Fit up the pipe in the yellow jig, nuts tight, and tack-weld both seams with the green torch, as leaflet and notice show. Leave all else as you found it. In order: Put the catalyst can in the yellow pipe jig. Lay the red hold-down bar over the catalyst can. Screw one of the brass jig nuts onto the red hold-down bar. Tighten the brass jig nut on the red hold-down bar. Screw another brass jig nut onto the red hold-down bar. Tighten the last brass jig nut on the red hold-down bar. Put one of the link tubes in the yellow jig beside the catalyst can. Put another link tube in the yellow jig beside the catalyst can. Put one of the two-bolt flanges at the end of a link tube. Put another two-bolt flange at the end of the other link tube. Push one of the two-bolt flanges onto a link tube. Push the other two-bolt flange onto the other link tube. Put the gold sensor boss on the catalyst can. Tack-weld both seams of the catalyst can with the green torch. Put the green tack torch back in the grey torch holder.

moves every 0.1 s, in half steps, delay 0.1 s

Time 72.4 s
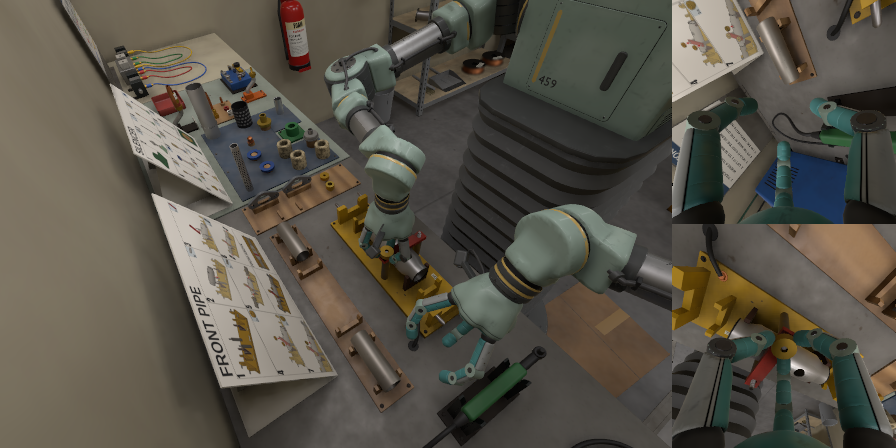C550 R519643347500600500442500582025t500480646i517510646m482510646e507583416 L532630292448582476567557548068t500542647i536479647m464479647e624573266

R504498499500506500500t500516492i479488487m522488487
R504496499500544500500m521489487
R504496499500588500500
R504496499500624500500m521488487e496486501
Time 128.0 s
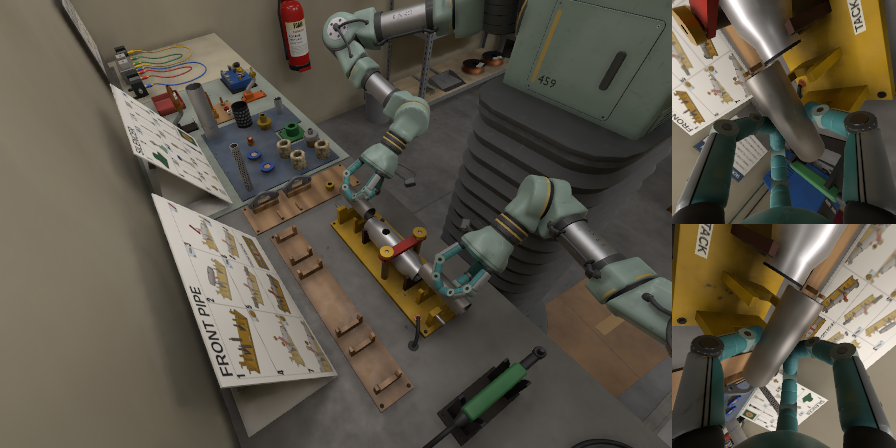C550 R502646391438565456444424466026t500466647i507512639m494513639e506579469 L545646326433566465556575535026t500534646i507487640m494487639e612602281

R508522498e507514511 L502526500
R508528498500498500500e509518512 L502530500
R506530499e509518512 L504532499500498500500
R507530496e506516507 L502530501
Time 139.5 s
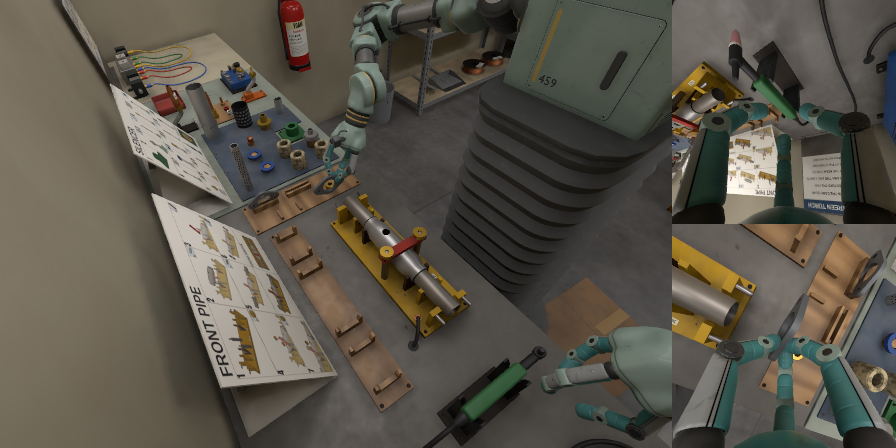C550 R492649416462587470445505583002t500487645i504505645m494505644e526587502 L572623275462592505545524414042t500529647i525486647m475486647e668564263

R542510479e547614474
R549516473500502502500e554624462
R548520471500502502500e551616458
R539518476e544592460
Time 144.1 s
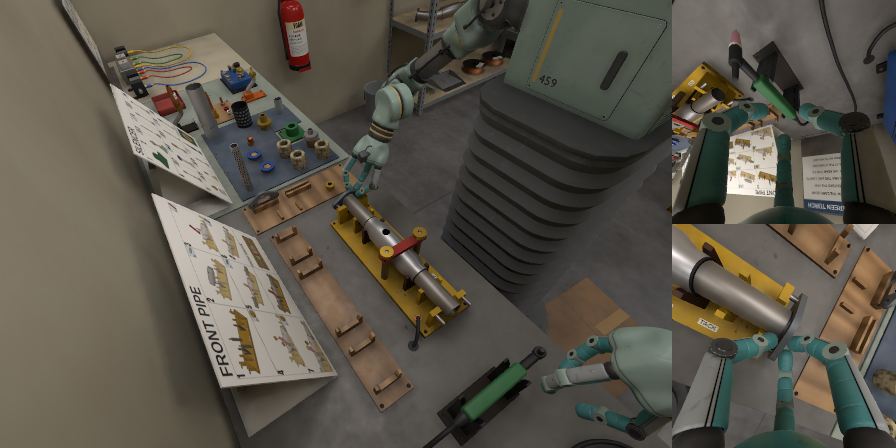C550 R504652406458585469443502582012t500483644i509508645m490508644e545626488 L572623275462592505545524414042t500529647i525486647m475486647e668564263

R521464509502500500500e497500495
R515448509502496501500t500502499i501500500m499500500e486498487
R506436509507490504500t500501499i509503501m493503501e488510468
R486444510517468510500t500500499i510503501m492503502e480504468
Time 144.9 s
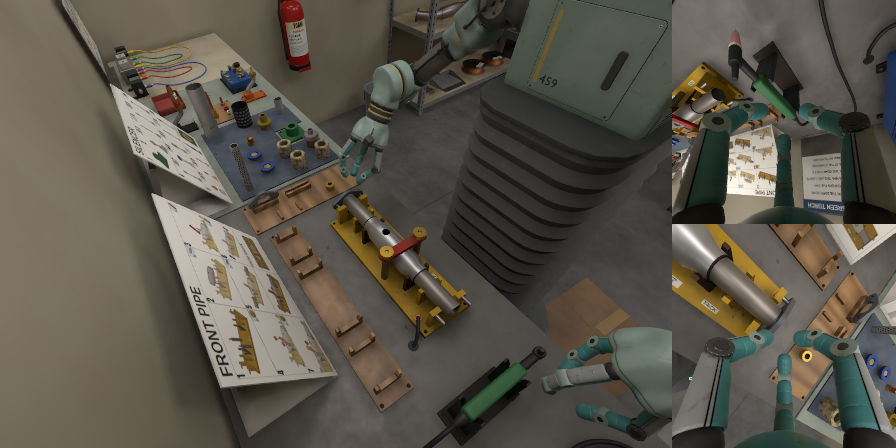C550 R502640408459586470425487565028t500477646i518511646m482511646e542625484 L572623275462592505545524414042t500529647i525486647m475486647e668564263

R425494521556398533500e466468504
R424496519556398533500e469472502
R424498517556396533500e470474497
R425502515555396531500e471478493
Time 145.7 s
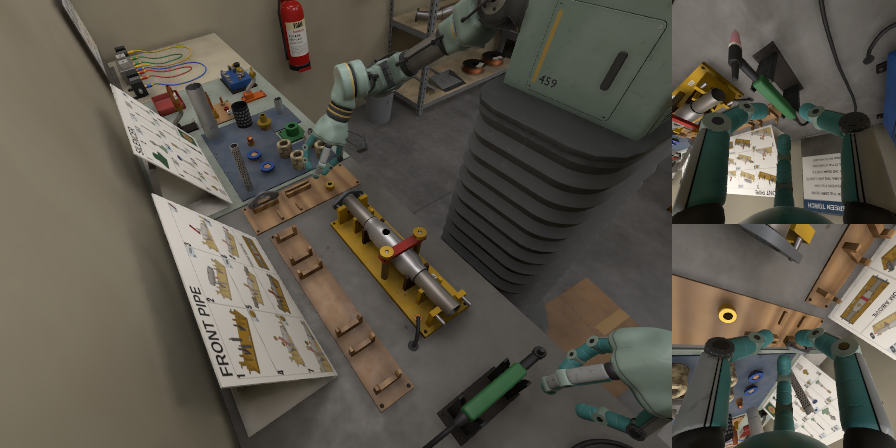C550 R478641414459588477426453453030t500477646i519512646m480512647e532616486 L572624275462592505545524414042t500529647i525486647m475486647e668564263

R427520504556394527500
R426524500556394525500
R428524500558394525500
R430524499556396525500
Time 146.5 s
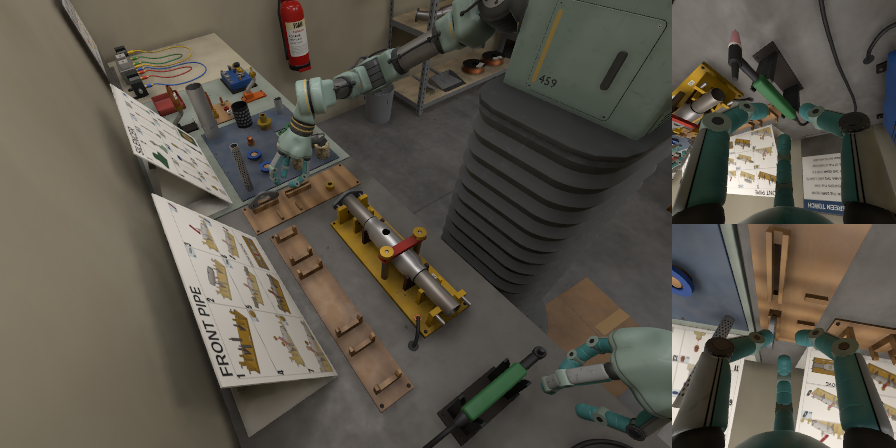C550 R455648415458589483525493403030t500477646i519512646m480512647e524610479 L572623275462592505545524414042t500529647i525486647m475486647e668564263

R477506500521462509500
R489504499512478505500
hold
R502498500
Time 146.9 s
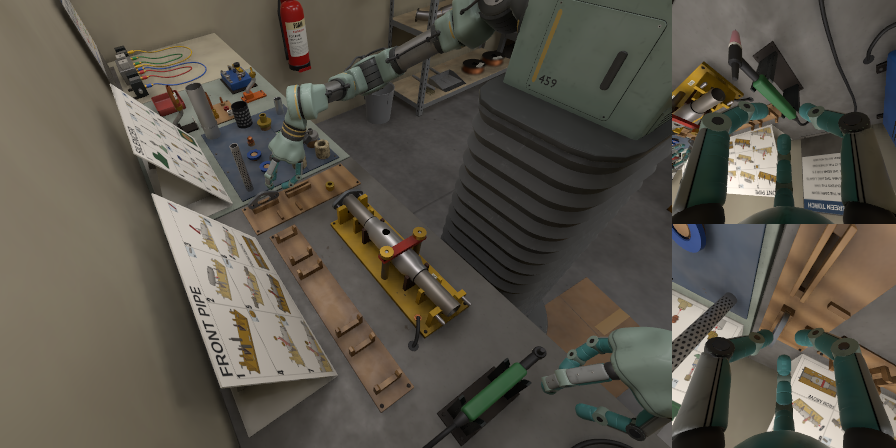C550 R450650415457589485548508412030t500477646i519512646m480512647e522609477 L572623275462592505545524414042t500529647i525486647m475486647e668564263

hold
R504496499500500502500
hold
hold
hold
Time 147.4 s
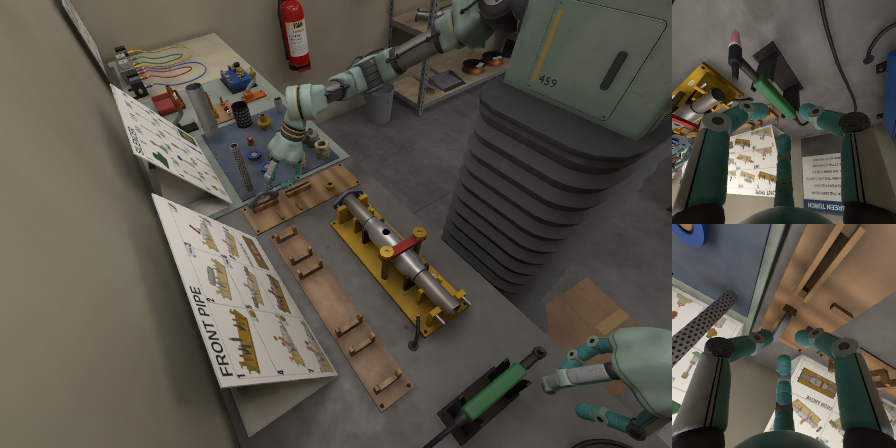C550 R449650415456589485549509413030t500477646i519512646m480512647e522609477 L572623275462592505545524414042t500529647i525486647m475486647e668564263

R500510498
R493522498502500501500e498518469
R488534495
R486540493
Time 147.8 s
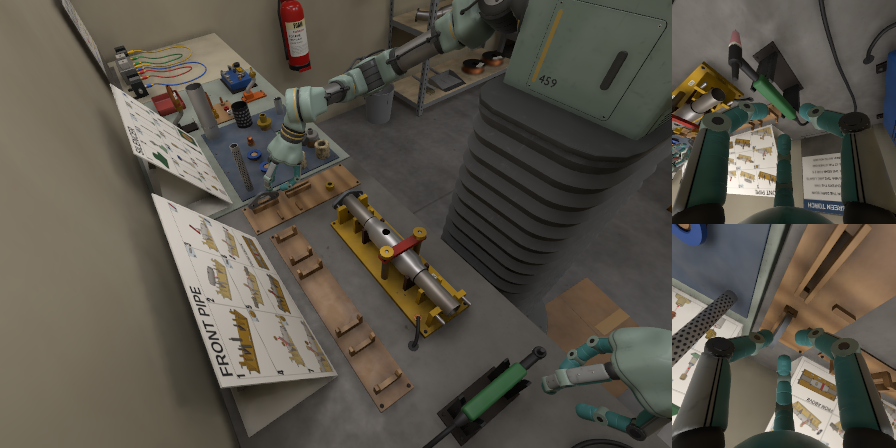C550 R448652415456589485549510413030t500477646i519512646m480512647e522609477 L572623275462592505545524414042t500529647i525486647m475486647e668564263

R486536493
R488530495
R493520496
hold
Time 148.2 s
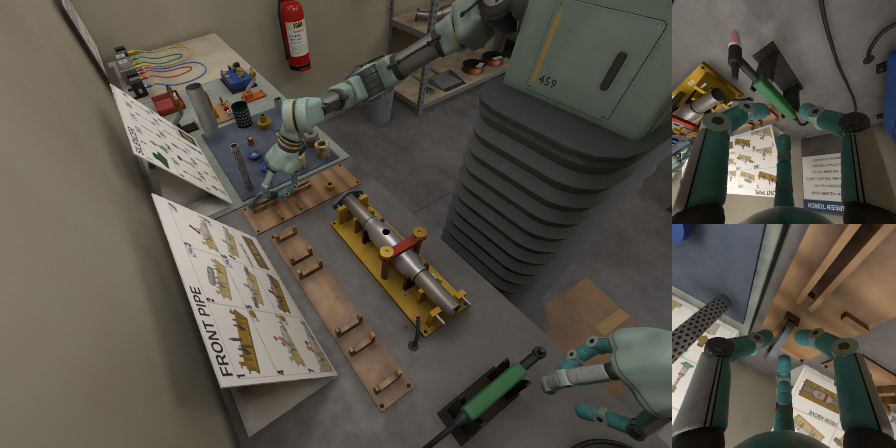C550 R445658414456589486549510414030t500477646i519512646m480512647e522612473 L572623275462592505545524414042t500529647i525486647m475486647e668564263

hold
Rt500504500i497498500m503498500
Rm504497500
Rt500504500i496497500m504497500
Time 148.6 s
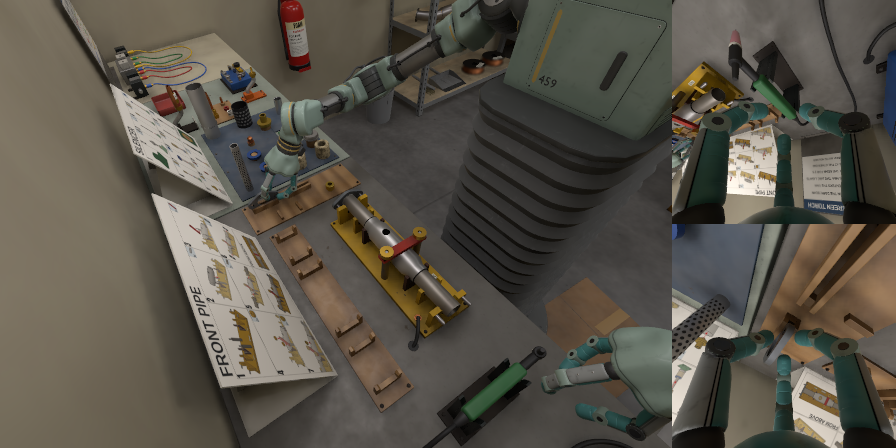C550 R445659414456589486549511414027t500479646i518511646m481511647e522613472 L572623275462592505545524414042t500529647i525486647m475486647e668564263

Rt500504500i496497500m504497500
Rt500504500i496498500m505498500
R506496500t500504500i496498500m505498500
Rt500504500i496498500m505498500
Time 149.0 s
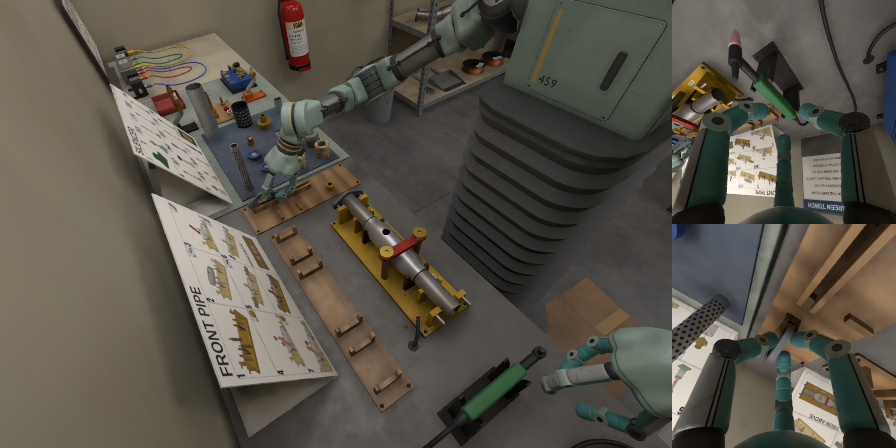C550 R445659414456589486549511414018t500483646i515508646m485508647e522613472 L572623275462592505545524414042t500529647i525486647m475486647e668564263

Rt500504500i496497500m505497500
Rt500499500i496497500m503498500
Rt500505498i494496497m506496497
Rt500516491i483489488m518489487
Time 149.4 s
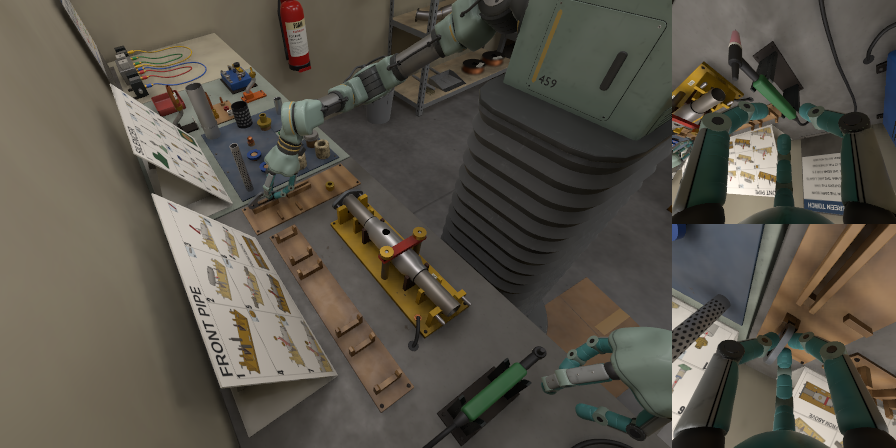C550 R445659414456589486549511414011t500484647i511507647m490507647e522613472 L572623275462592505545524414042t500529647i525486647m475486647e668564263

Rt500526484i474484478m527483477
Rt500528482i474483477m527482474
Rt500526483i473483476
Rt500525484
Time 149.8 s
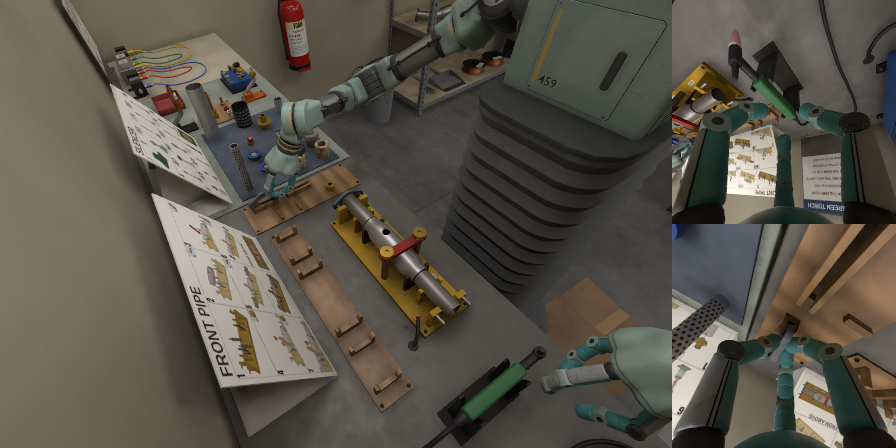C550 R445659414456589486549510414003t500488646i506506644m495506644e522613472 L572623275462592505545524414042t500529647i525486647m475486647e668564263

hold
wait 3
R502494501
hold
hold
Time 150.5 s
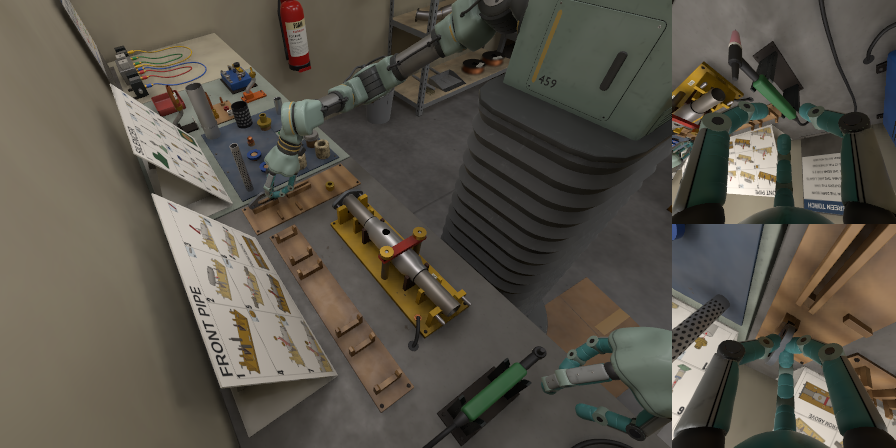C550 R445659414456589486549510414003t500488646i506506644m495506644e522613472 L572623275462592505545524414042t500529647i525486647m475486647e668564263

hold
R504484501
R504472501
R508452498
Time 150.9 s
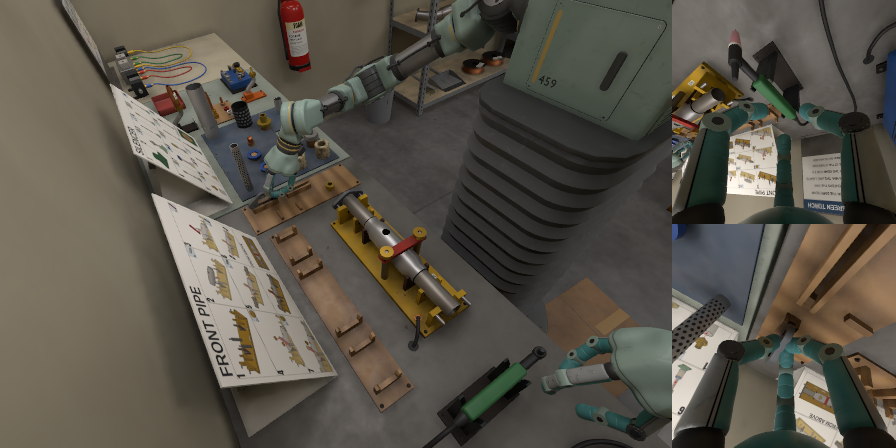C550 R445659414456589486549510414003t500488646i505506644m495506644e522612473 L572623275462592505545524414042t500529647i525486647m475486647e668564263

R514436490
R528412479
R541396465
R555390447
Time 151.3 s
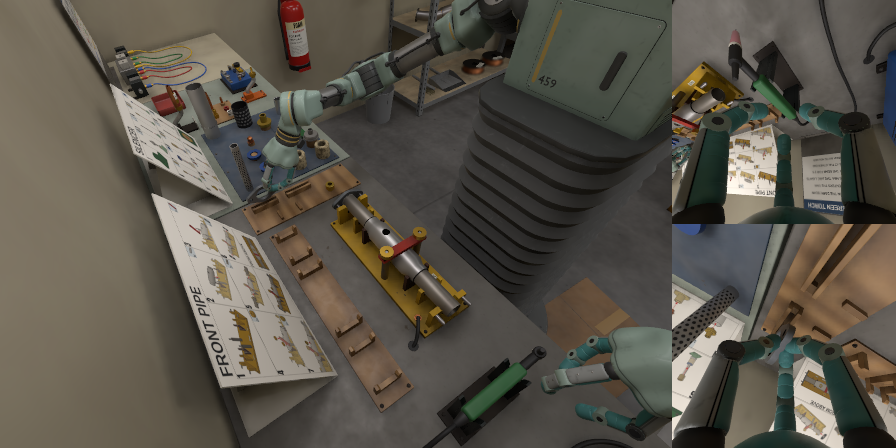C550 R446651413456589486549510413003t500488646i505506644m495506644e521610473 L572623275462592505545524414042t500529647i525486647m475486647e668564263

R569398431498500500500
R588424408e479496441
R605452387496498501500e485512425
R616472372496496501500e492524409
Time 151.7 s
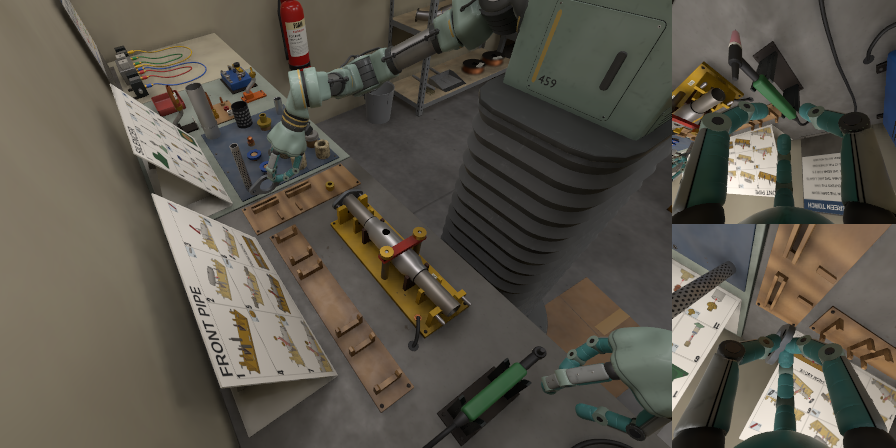C550 R455636404456588485549510413003t500488645i505506644m495506644e517605470 L572623275462592505545524414042t500529647i525486647m475486647e668564263

R621482366494496501500
R623484366
R625486365494498500500
R625486365494498500500e503516380
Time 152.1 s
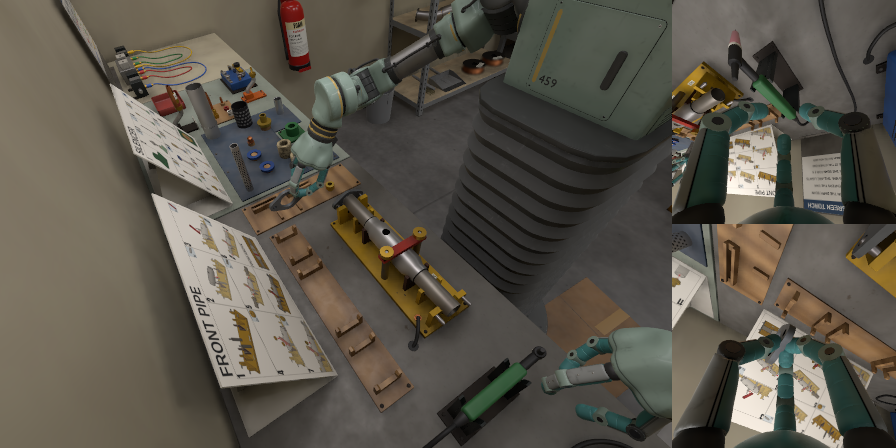C550 R472632384455588482550508414003t500488645i505506644m495506644e515609457 L572624275462592505545524414042t500529647i525486647m475486647e668564263

R625486365494498500500e509516374
R627488365
R627486365496496501500
R629490366496496501500e511482373
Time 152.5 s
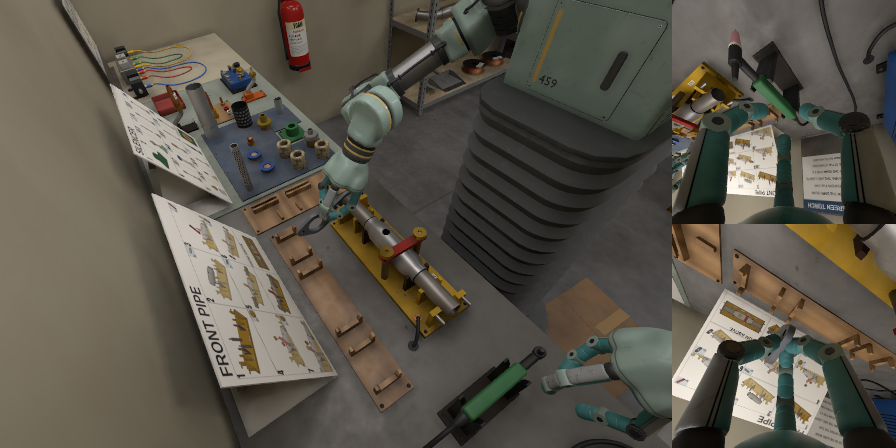C550 R488631366456587479551506414003t500488645i505506644m495506644e515610438 L572624275462592505545524414042t500529647i525486647m475486647e668564263

R630494370e516474374
R634502375e518464376
R636506379498500500500e534472374
R637510381e546474373
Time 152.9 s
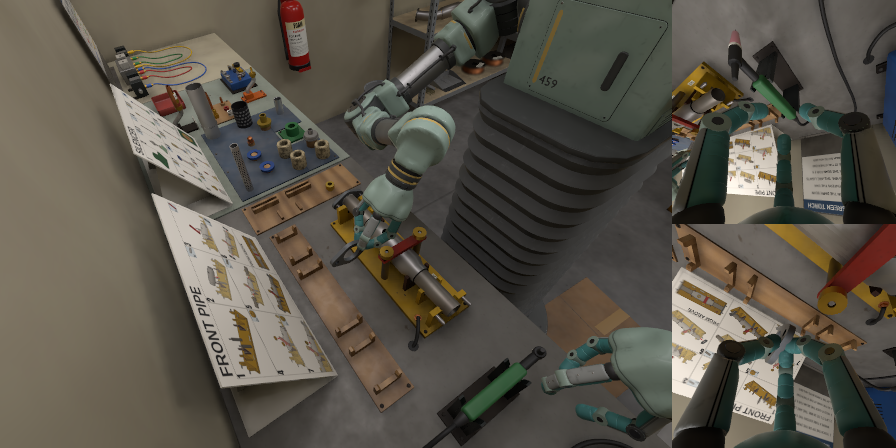C550 R509631343456587477553505415003t500488645i505506644m495506644e517606417 L572624275462592505545524414042t500529647i525486647m475486647e668564263

R639512382e557474374
R639514382
R638514385
R637520395
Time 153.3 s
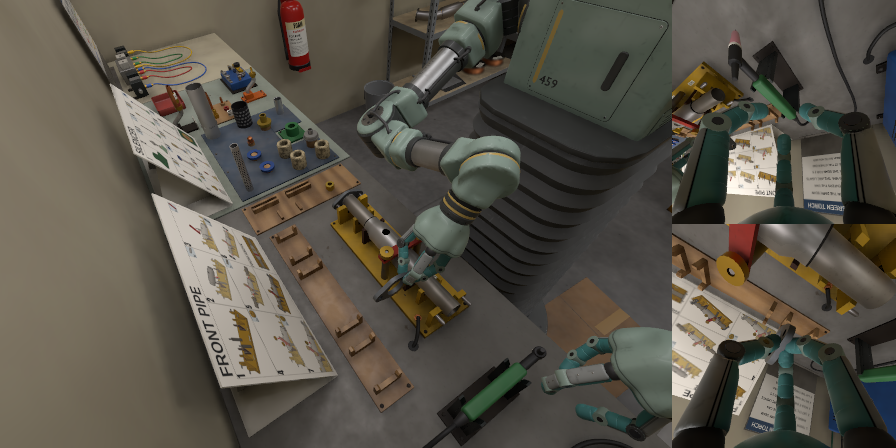C550 R529633324455587477552504415003t500488645i505506644m495506644e525600396 L572623275462592505545524414042t500529647i525486647m475486647e668564263

R633526413
R625544454
R611562497e560550485
R588572531
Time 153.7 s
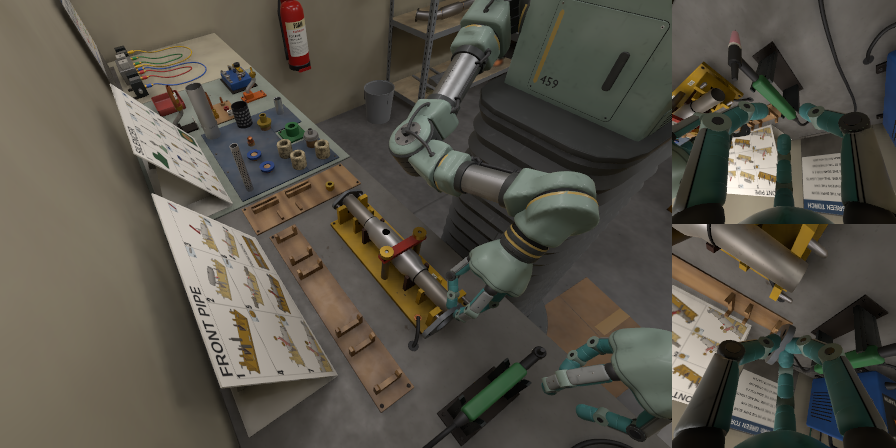C550 R549637309455587477552504415003t500488645i505506644m495506644e540601380 L572624275462592505545524414042t500529647i525486647m475486647e668564263

R563570544
R540558544
R521546534
R512528522
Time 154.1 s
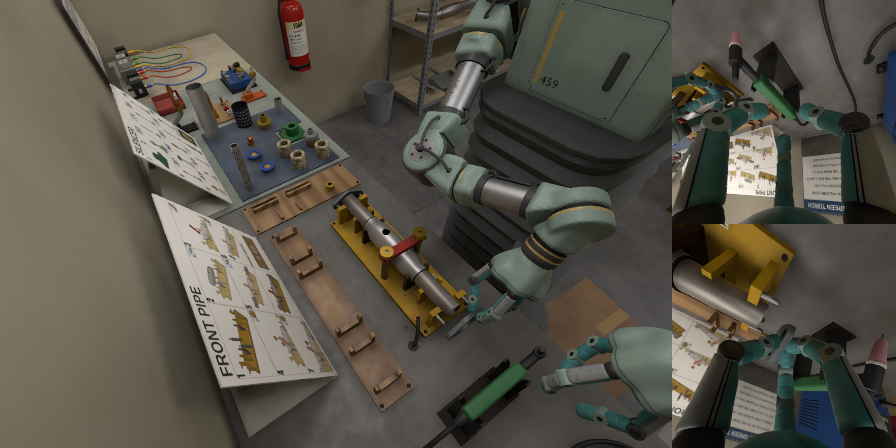C550 R560648314456586477552504415003t500488645i505506644m495506644e546609382 L572623275462592505545524414042t500529647i525486647m475486647e667564263

R507514513
hold
hold
hold
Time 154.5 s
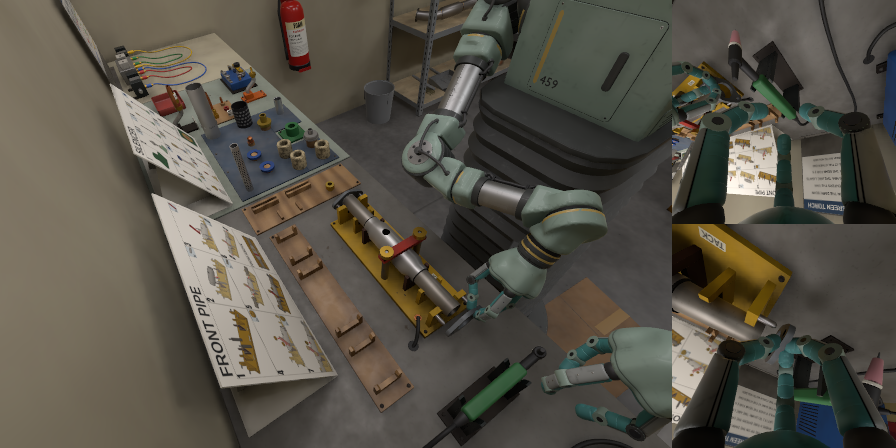C550 R561652316456587477553504415003t500488645i505506644m495506644e546612384 L572623275462592505545524414042t500529647i525486647m475486647e668564263

hold
hold
R504498501
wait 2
R501498506
R499498511498502500500
R495500514
R496500516
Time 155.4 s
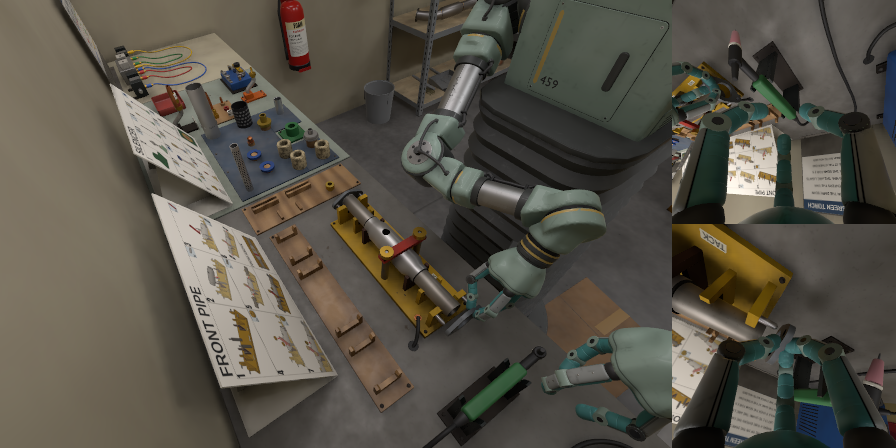C550 R560652317456587477552504415003t500488645i505506644m495506644e546612384 L572623275462592505545524414042t500529647i525486647m475486647e668564263

R496500516498502500500
R497498513
R497498513
R497498513
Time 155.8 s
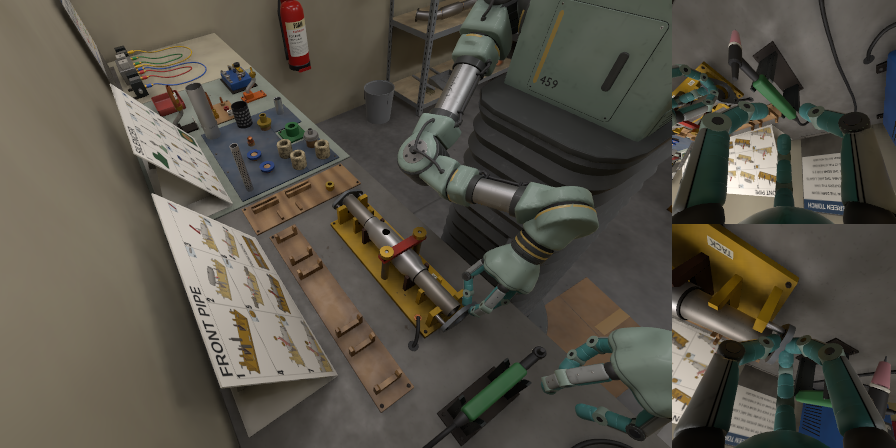C550 R559652319456586476552503414003t500488645i505506644m495506644e544613386 L572623275462592505545524414042t500529647i525486647m475486647e668564263

R497498513
R499496511
R500496508
hold
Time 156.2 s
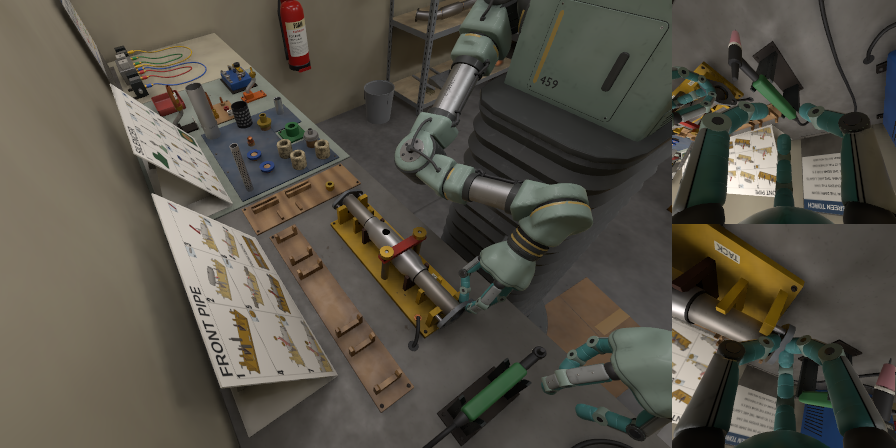C550 R558652321456586476551502414003t500488645i505506644m495506644e543613388 L572623275462592505545524414042t500529647i525486647m475486647e668564263

hold
hold
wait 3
Rt500513493i486490490m514490489
Rt500499500i499500500m501500500
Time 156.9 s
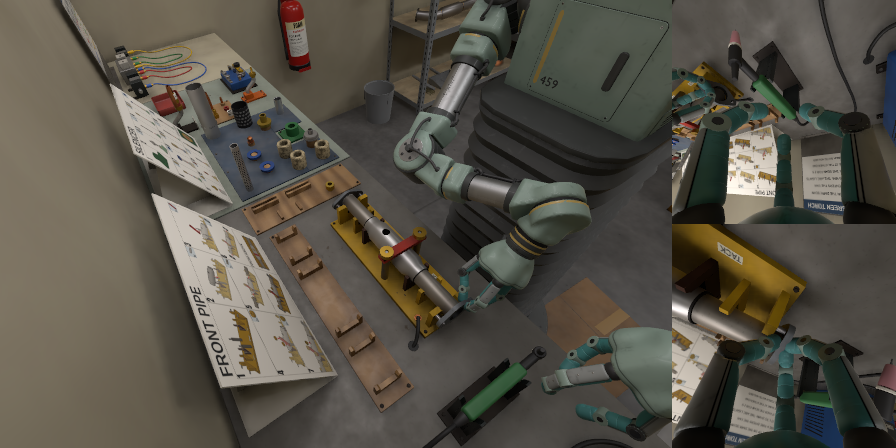C550 R558652321456586476551502414003t500488645i505506644m495506644e542613388 L572623275462592505545524414042t500529647i525486647m475486647e668564263

Rt500498500i501501500m499501500
Rt500497500i502501500m498501500
R503500503t500496500i503501499m497501499
Rt500496500
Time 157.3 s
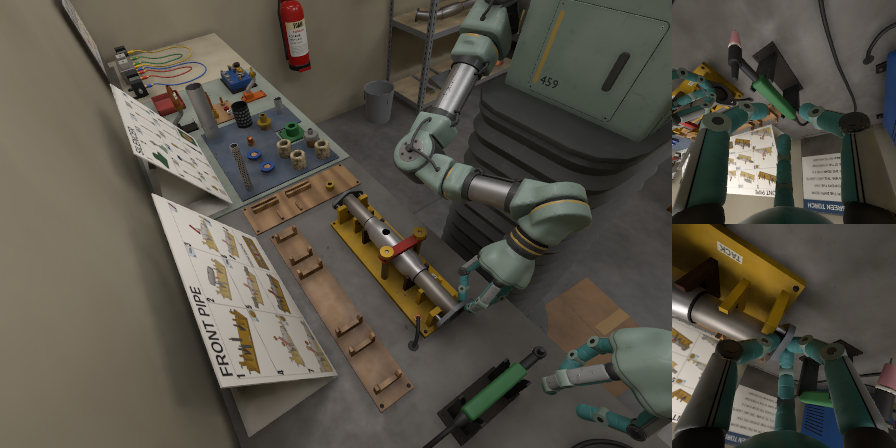C550 R558652321455586476551502414008t500486645i507508645m493508645e542613388 L572623275462592505545524414042t500529647i525486647m475486647e668564263

R503500503502500500500t500495501m498500500
Rt500495501i502500500m498500500
Rt500494502i501500500
Rt500494502
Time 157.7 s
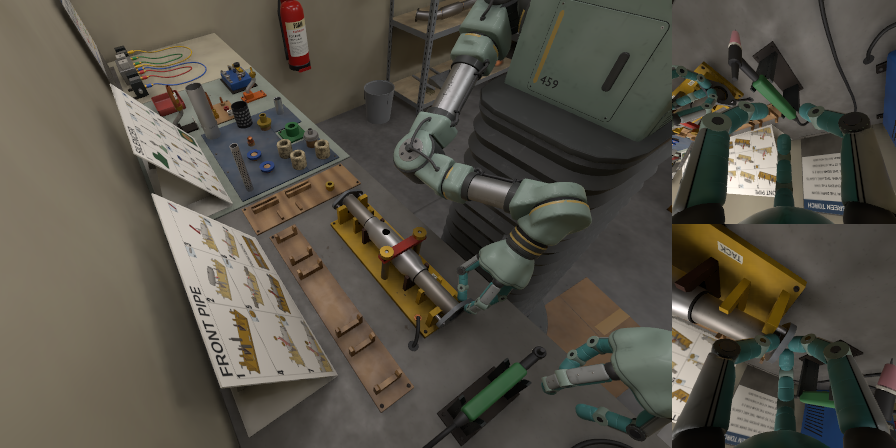C550 R558652321456586476552503414011t500485644i509509644m491509645e542613388 L572623275462592505545524414042t500529647i525486647m475486647e667564263

Rt500493502
Rt500493503
Rt500493503
Rt500492503
Rt500492503
R505496505
R510488508t500491504e484488504
R515478511e476472496
R519470512e468452487
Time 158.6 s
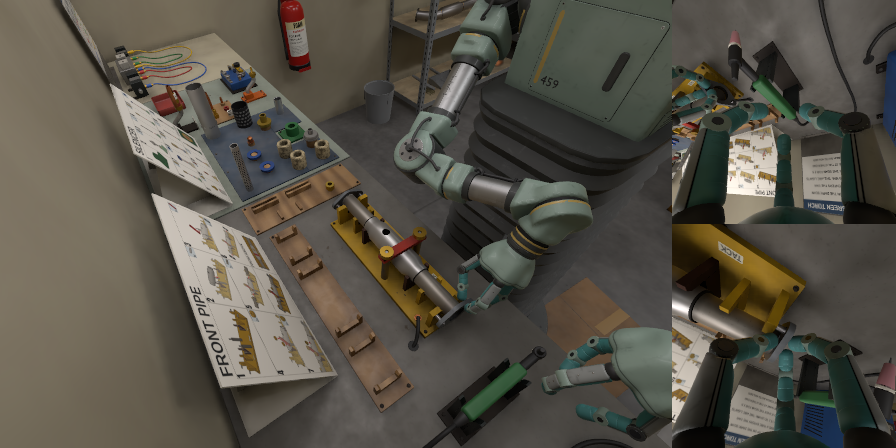C550 R558652321456586476552503414013t500484644i510509644m490509645e542612388 L572624275462592505545524414042t500529647i525486647m475486647e667564263

R517456510t500499500e456426480
R511438510500500498500t500505498i503501501m496501501e445400477
R481426515499500494500t500497499i512505502m488505502e426400502
R438422524497498486500t500494499i514506502m486506501
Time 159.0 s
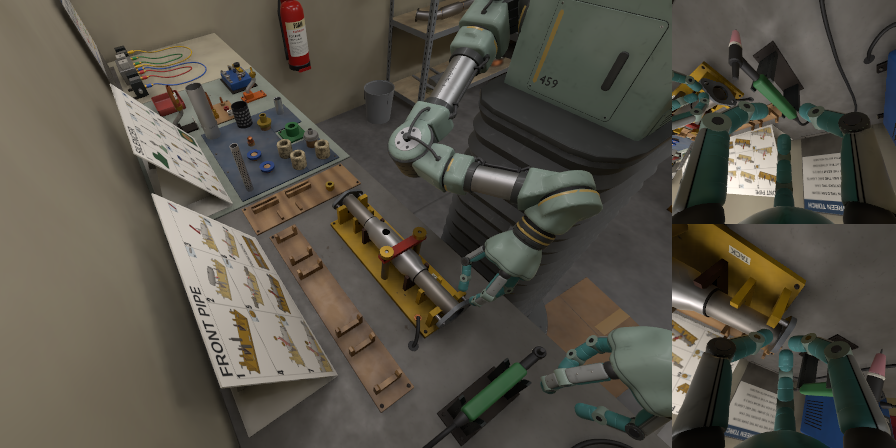C550 R559646323456586476552503414017t500478647i510509644m489509645e537602384 L572623275462592505545524414042t500529647i525486647m475486647e667564263

R395424535495496479500t500493500m489505501
R364430543493494473500
R352440558491494471500i503501500e402518659
R357452578491492471500t500499500e418530671
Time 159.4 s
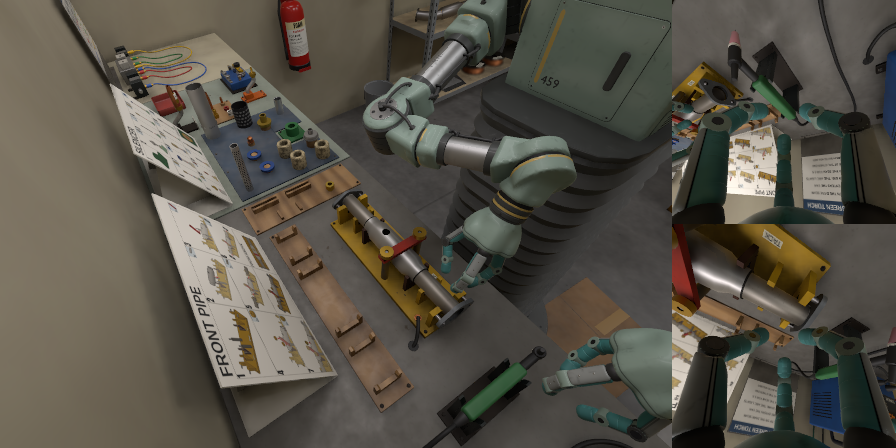C550 R547635327464589473553496415040t500472646i523514646m476514646e523592392 L572624275462592505545524414042t500529647i525486647m475486647e667564263

R369468601491492471500e434538686
R385482624491492471500m499500500e449538699
R396492642491494471500e466536707 L501502506502500500500
R402500653493494471500e483532711 L495504520506500499500
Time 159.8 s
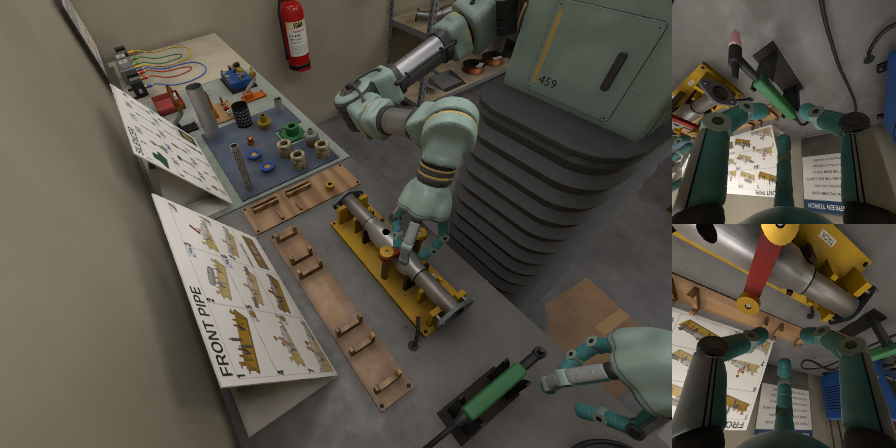C550 R526629340480593468555483418042t500471646i525515646m476515646e511595419 L572623275462592505545524414042t500529647i525486647m475486647e668564263

R408506657493494471500e499524709 L481508548516502496500
R413510660493494471500e515516698 L464514579527504491500
R422516664493494471500e528508691 L447520610536504489500
R429520667493494471500e539500678 L437524634542504487500
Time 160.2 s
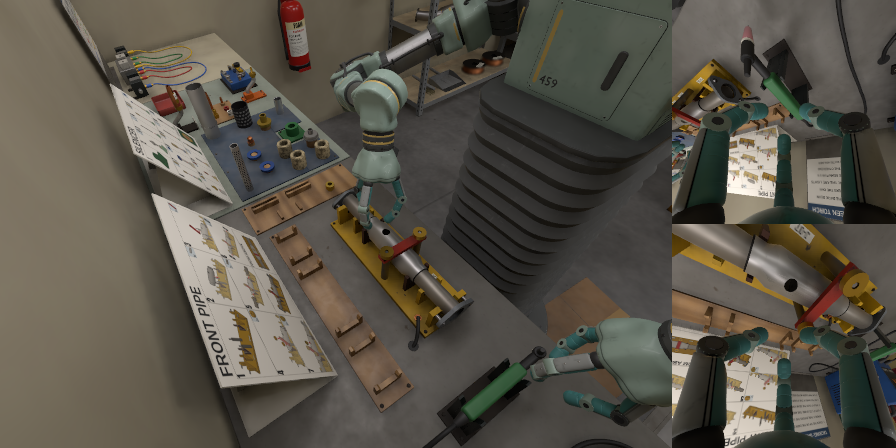C550 R511630364496593463553471421042t500471646i525515646m475515646e509599450 L570624281463592511545528415042t500529647i525486647m475486647e664564262

R435524669492492469500e546490664 L436532640544504487500
R440524670492492469500e547480645 L442542630540504488500
R447532658493492473500e546482618 L457562600532504490500
R456546635494494477500e542494584 L476584562
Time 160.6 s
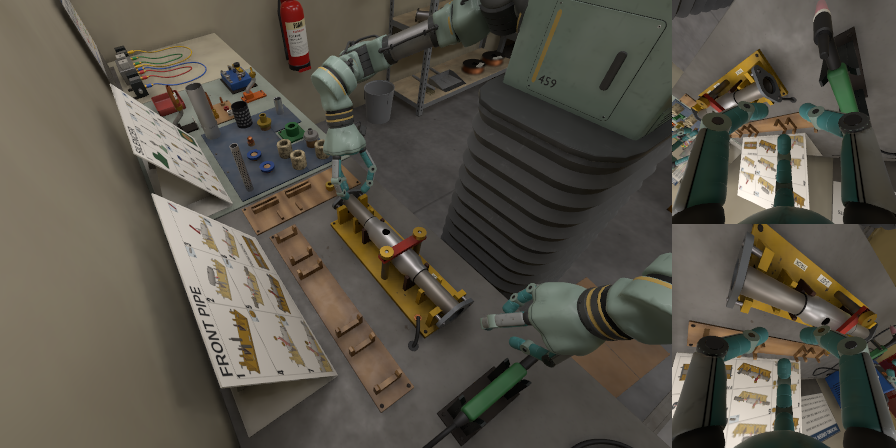C550 R500634390513591460550459424042t500471646i525515646m475515646e515598478 L559629302470590532545543422042t500529647i525486647m475486647e647568261

R469568597496496484500 L491604529
R483592556 L500616508504500501500
R496600524 L502612501
R503590505 L502592501
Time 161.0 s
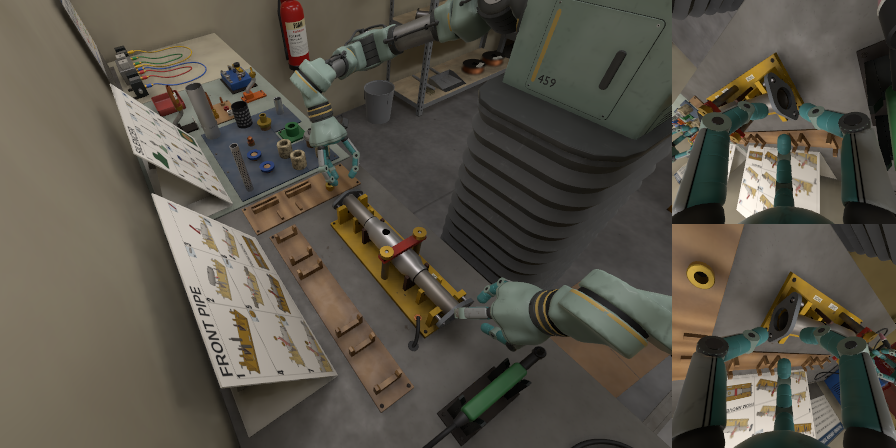C550 R494643407524587458548452427042t500471646i525515646m475515646e522597490 L556643310473588540546548425042t500529647i525486647m475486647e640577263

R506564499502500500500 L500564502
R506536499 L501536504
R506516499
hold
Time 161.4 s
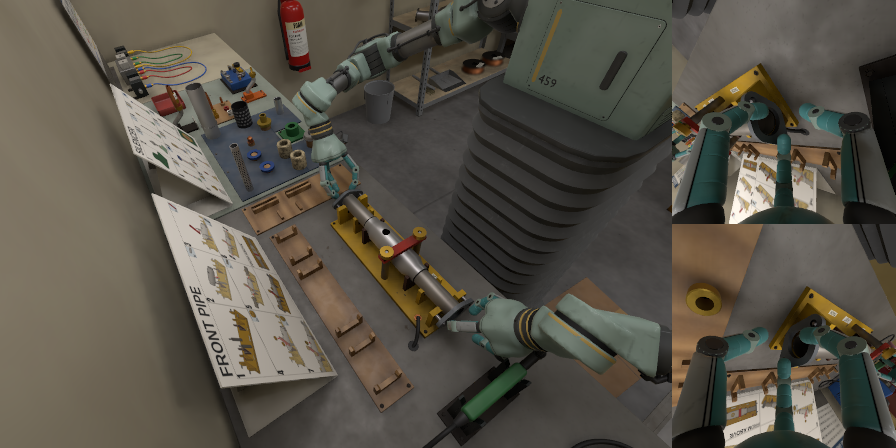C550 R494654408525587458547451427042t500471646i525515646m475515646e525603489 L556655310473587541546549426042t500529647i525486647m475486647e639584265

hold
hold
hold
hold
hold
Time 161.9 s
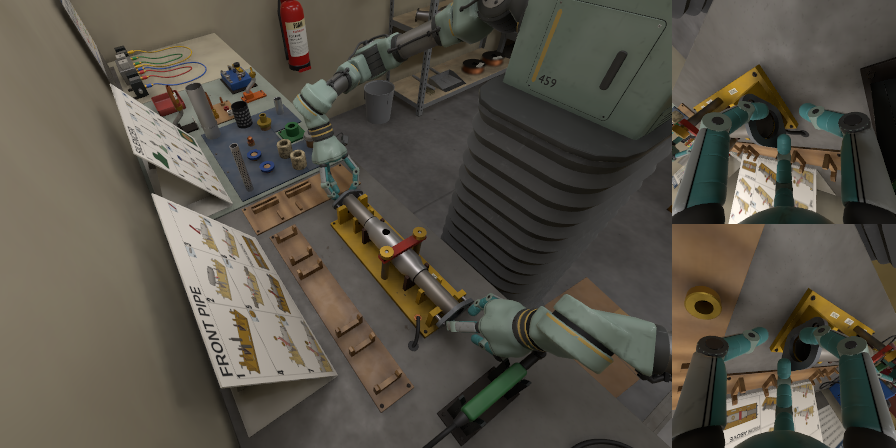C550 R494655408525587458547452426042t500471646i525515646m475515646e525603489 L556655311473587541546549426042t500529647i525486647m475486647e639584265

R501500498
hold
hold
R504498499
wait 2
R507498496 L501500504
R510500491 L498500507
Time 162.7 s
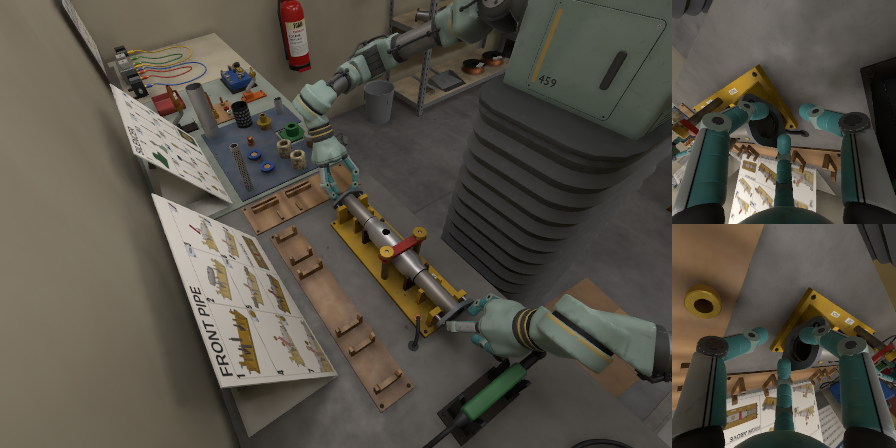C550 R494655408525587458547452426042t500471646i525515646m475515646e525603489 L556655311473587541546549426042t500529647i525486647m475486647e639584265

R511500487 L497500511
R513500484 L495500514
R513498484 L494500516
R513498484 L494500516
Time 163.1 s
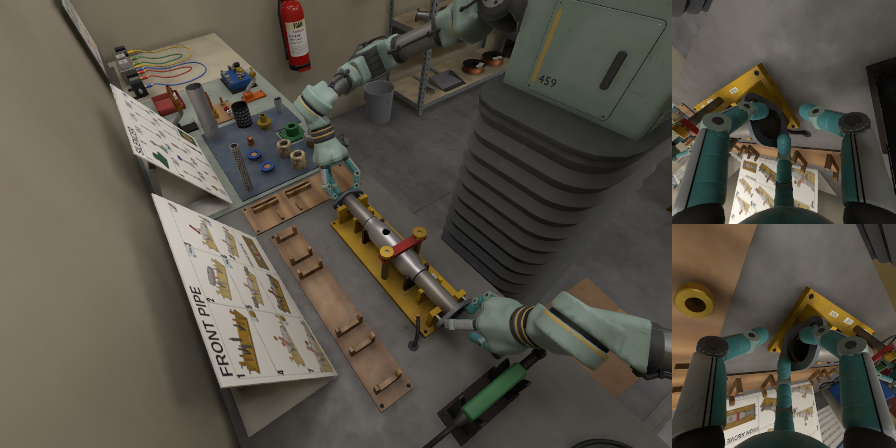C550 R495656406525587458547452426042t500471646i525515646m475515646e524604488 L555655312473587541546549426042t500529647i525486647m475486647e638585265

R511500487 L495502514
R510502489 L496504509
R508504492m499501501 L500504506
R507504494 L501506504
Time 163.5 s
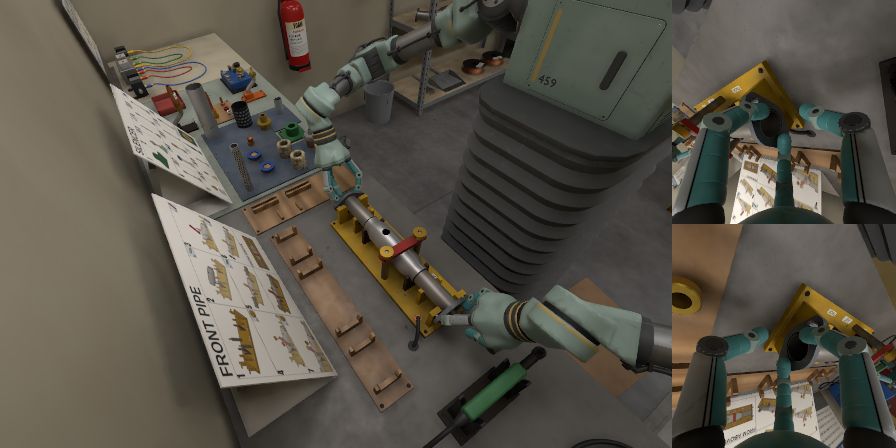C550 R496656404525587458547452426041t500471646i525515646m476513646e524605487 L553656314473587540546549426040t500529647i524486646m476487646e636585266

R505502497m498501501
Ri500500501m497501501 L502504501m499499501
Li502499501
Ri501501501 Lm498499501
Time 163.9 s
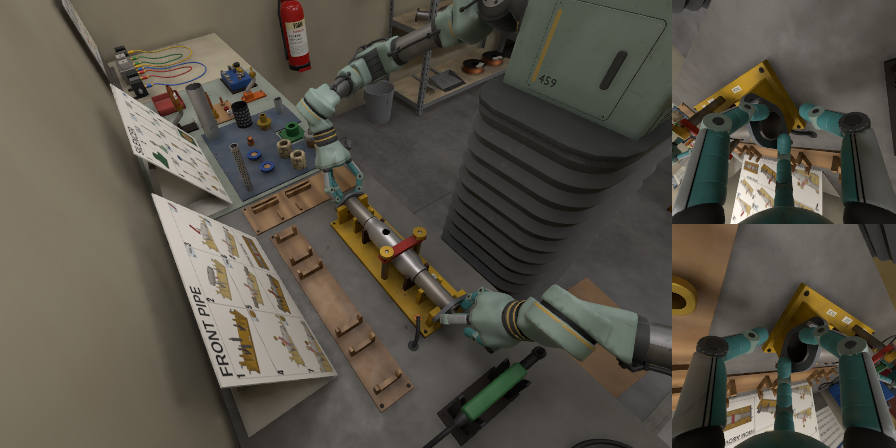C550 R497656404525587458547452426041t500471646i525514646m477514646e524605487 L553656314473587541546549426040t500529647i524486646m476486646e636586266

Rm496502501 Li503499501
hold
L504502499m497498500
R501498504i502502501m496502502 L507498496i504499501
R498494509 L510492489
R495480514i503502501m495502502 L515476484m497499501
R492464517500500502500 L515456480t500502500i506499501m496499501
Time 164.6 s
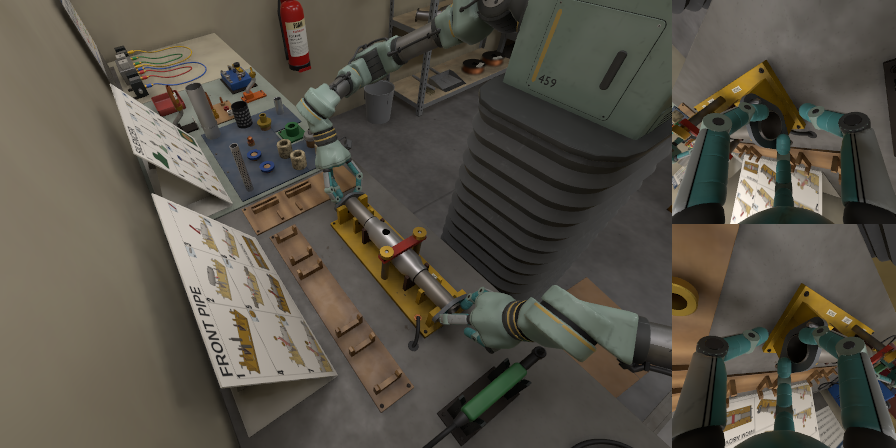C550 R497656404525587458547451427041t500471646i524515647m476515647e524605487 L553656314473587541546549426042t500529647i524485647m475485646e636585266

R490442519501498504500 L512428481496500501500
R489434521506494507500t500503500i498498499m502498499 L501402481490500501500t500502500i501500500m499500500e476434487
R478448543519480520500t500504499i494496498m509495497 L493380473477498498500i499500500m501500500e458418490
R466474562534464535500t500502500i497498499m505498498 L488368460464496497500i498500499e449402492
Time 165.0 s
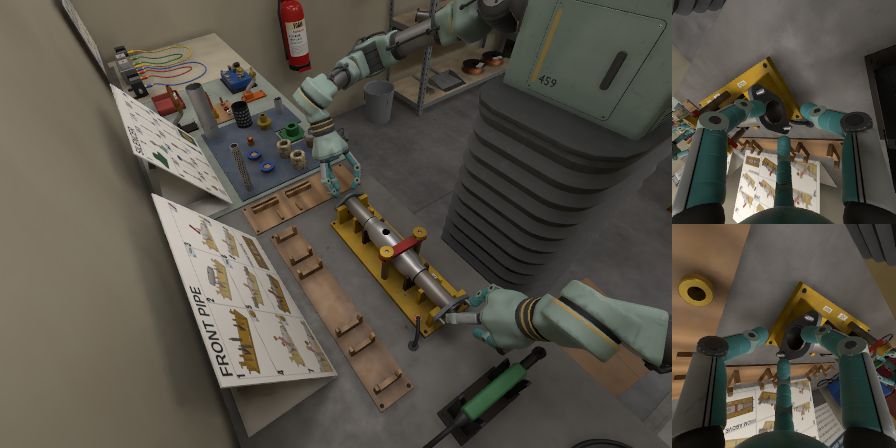C550 R495649407524588459549453427045t500471646i526515647m472516648e523600489 L555647311473588539546548425048t500531647i529484647m472484647e639580264

R460516578547450546500t500504499i494496498m507496497 L495382433453494495500
R462546580553444548500t500500501i500500501m499501501 L509410407448492497500
R474556567550450541500 L529452385445492495500
R484548550538462529500e500530475 L539490377447492495500
